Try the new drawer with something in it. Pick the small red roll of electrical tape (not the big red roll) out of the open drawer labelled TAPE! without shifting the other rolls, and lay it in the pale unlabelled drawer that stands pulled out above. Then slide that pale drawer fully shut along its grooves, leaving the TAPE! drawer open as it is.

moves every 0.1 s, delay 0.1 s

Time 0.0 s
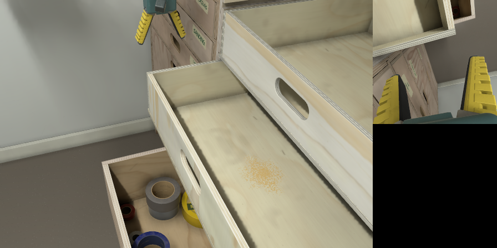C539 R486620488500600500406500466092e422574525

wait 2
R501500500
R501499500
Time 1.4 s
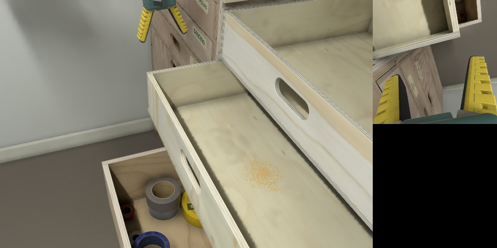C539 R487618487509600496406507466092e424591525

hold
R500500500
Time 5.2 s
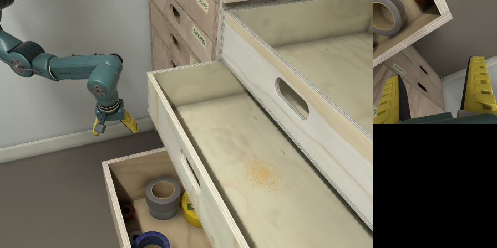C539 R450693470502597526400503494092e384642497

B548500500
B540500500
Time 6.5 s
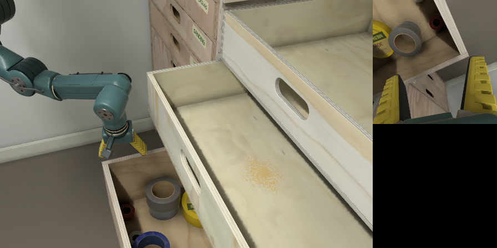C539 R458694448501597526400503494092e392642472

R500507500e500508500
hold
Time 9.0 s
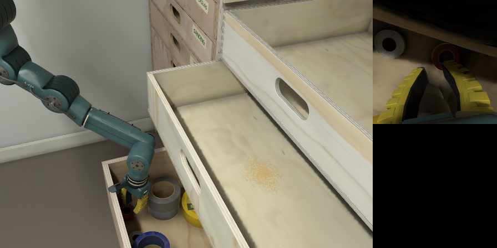C539 R460751444482598502422485560027e412656471

R499506501
R497514502
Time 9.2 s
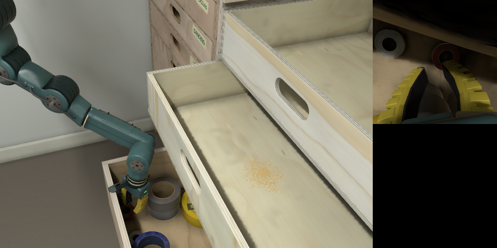C539 R460751444483598502421485560027e412656471

R495520503501500501500
R494522503
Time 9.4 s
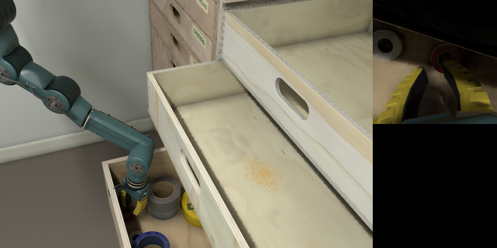C539 R459755445482598502422485560027e413657471

R496519502e505505499
R497515501
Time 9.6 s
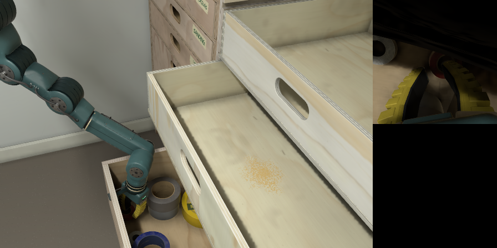C539 R458760446481598503422484560027e415657470

R500511500
R501509499
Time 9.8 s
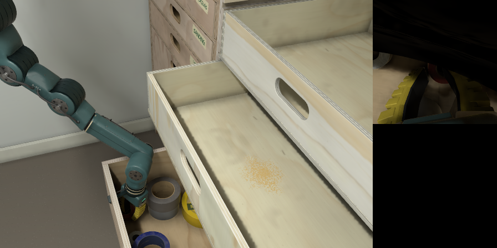C539 R458763446481598503422484560027e416659470

R504507496
R507506493
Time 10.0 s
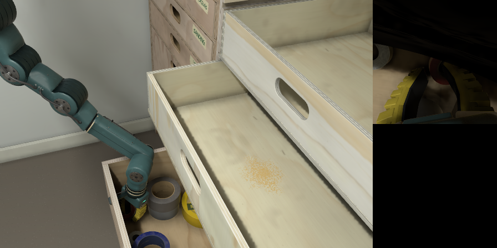C539 R458764446481598503422483560028e418658470

R508506492
R502505494
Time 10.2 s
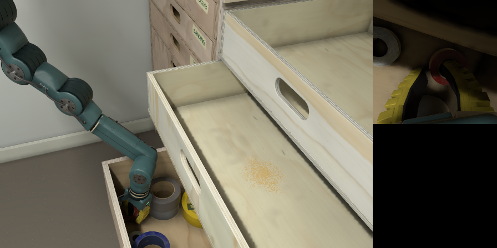C539 R462764443482598503421484560028e422657468

R499497497e492506500
R496488500499501500500
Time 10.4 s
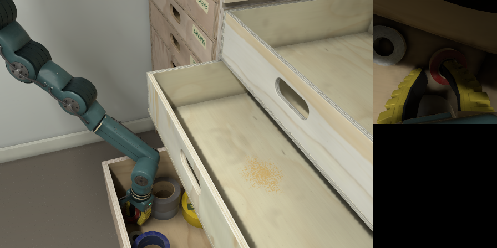C539 R463764442482598503422483560028e426655467

R497486502499506499500
R500489502498512498500
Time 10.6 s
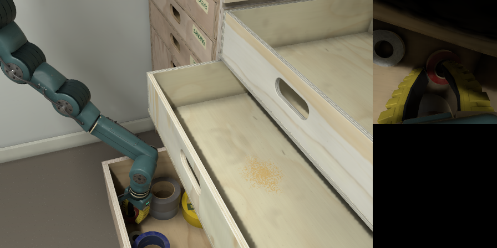C539 R461761443482598503423484561027e421658468

R499491503497516499500
R498492505498518499500
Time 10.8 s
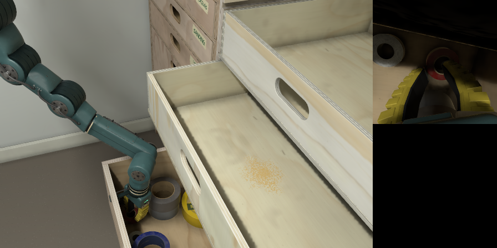C539 R461759443483599503429486569027e417659469

R499491504498519498500
R498491504498519499500
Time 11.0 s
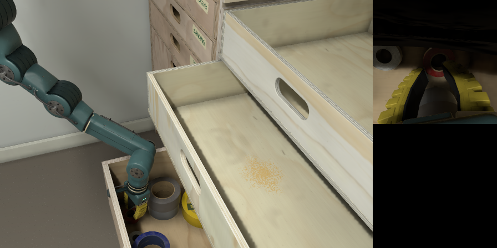C539 R461757444485599504440488579027e413660470

R498492504498517499500
R499492504498516499500
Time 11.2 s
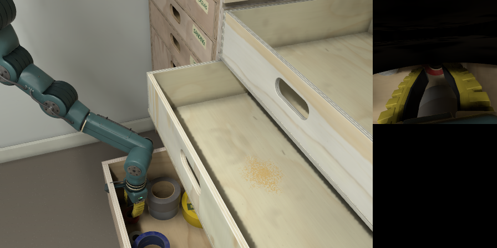C539 R461755445486599504452490587027e410661471

R498494503498512499500
R500496502499508500500
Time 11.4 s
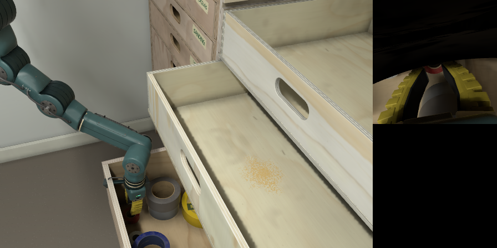C539 R460753446488599504462491592027e408661471

hold
R500500500500501500500
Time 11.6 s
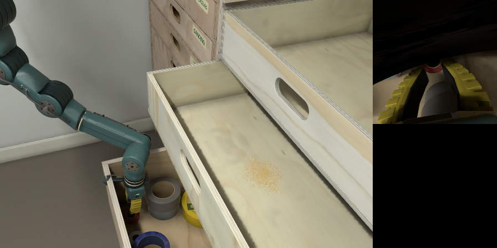C539 R460753446488599504466492594027e406661472

R499500500
hold
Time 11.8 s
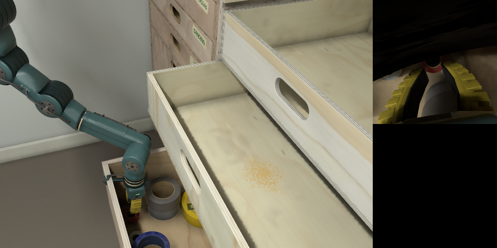C539 R460753446488599504467492594027e406661472

hold
hold
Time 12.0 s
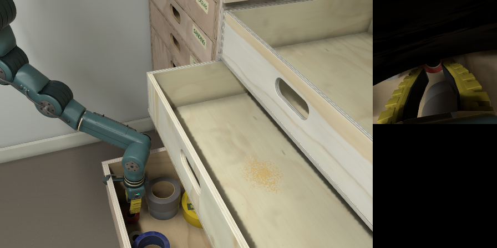C539 R460753446488599504467492594027e406662472

R500505500500500500540
R500510500500500499540
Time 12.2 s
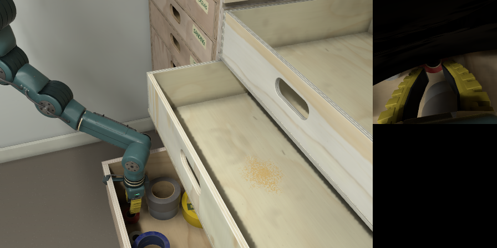C539 R460753446488599504467492594027e406661472

R499513500500500499539
R498513500
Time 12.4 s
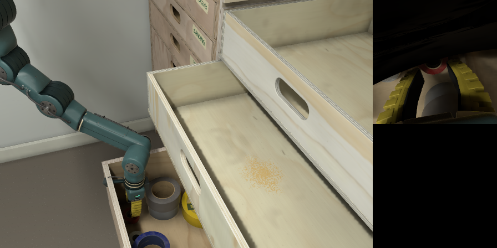C539 R460755446489599504467492594049e407662472

R500512500500500499500
R499512500
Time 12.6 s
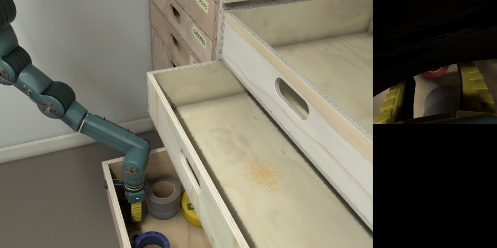C539 R460758446489599504467492594070e408662471

R499513500
R500513500
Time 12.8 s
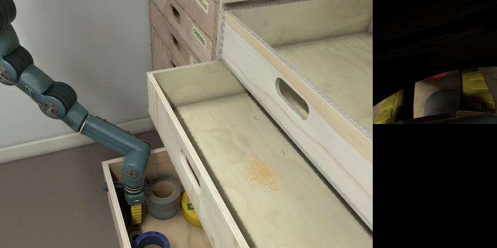C539 R459761446489599504467492594070e409662471

R501512500
R500511500
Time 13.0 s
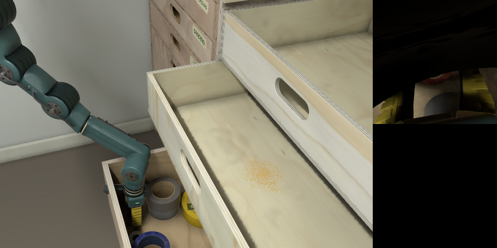C539 R460764446489599504467492594070e411662471

R500507500
hold
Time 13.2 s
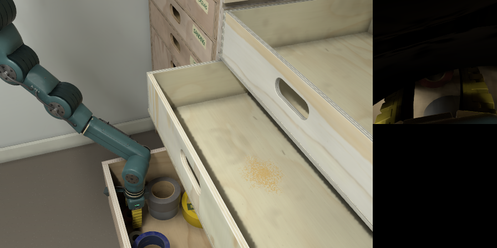C539 R460766446489599504467492594070e413662470

hold
R499501501500500500476
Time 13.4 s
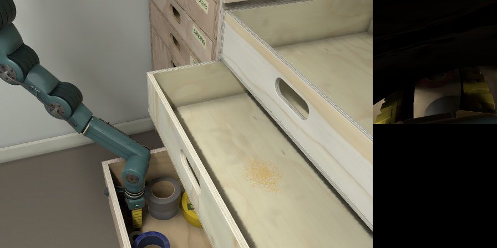C539 R460766446490599504467493594070e414662470

hold
hold
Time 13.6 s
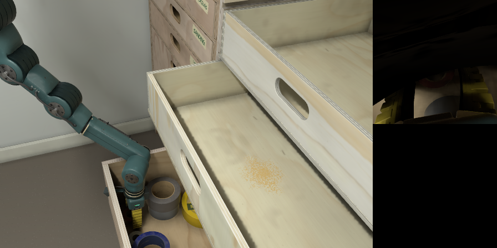C539 R460766446490599503467494594065e413662470

hold
hold
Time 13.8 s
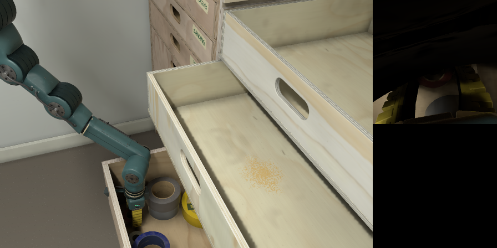C539 R460766446490599503467494594057e413662470

hold
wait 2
R501496499500497501500
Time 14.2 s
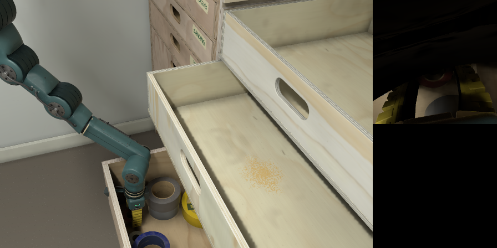C539 R460766446490599503467494594056e413662470

R504488496498495501500
R511476491495492500500
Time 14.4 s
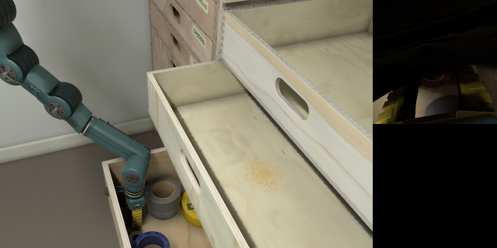C539 R460766446489599503465493593056e413662470

R514468488494488500500
R515464485493486498500
